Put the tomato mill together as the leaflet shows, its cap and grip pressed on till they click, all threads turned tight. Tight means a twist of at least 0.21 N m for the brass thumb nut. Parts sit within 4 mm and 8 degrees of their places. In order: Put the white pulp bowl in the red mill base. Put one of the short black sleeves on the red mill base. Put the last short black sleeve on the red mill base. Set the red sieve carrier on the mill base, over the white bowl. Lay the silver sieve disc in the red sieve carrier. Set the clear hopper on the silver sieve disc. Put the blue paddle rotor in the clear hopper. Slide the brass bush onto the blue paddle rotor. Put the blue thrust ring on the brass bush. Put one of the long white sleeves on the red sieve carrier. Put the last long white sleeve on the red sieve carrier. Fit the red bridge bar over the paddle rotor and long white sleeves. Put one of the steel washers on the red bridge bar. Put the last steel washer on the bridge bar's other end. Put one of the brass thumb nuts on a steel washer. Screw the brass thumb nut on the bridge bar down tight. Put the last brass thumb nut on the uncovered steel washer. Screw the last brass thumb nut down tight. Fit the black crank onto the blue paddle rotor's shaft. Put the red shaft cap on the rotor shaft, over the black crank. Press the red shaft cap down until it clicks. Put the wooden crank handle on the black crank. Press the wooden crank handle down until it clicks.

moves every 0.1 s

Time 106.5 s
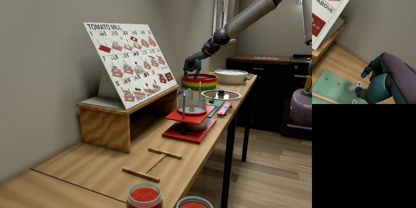C517 R543556557492599509416488553013t515527624i516566626m506543574r490540566l478538559e637455509

R498501568498502498500
R497501568498502498500
R497501568498502498500
R497501568498503498500
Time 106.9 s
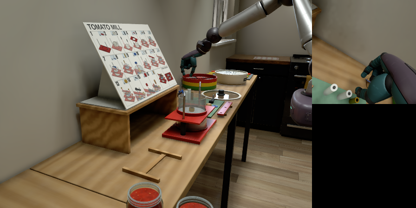C517 R542557580495600506417492555013t515527625i516566626m506543575r490540566l478538559e640465529

R497502567498503498500
R496503567498503498500
R496503567497503498500e493547540
R497505566497503498500
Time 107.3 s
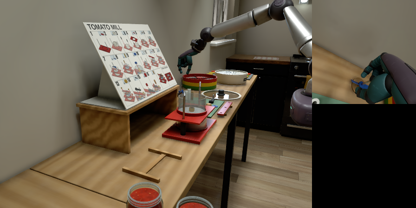C517 R540558603498600503419497558013t515527625i516566626m506543575r490540566l478538559e639479543

R497507564498503498500
R497512557498502498500
R498517545
R499516530
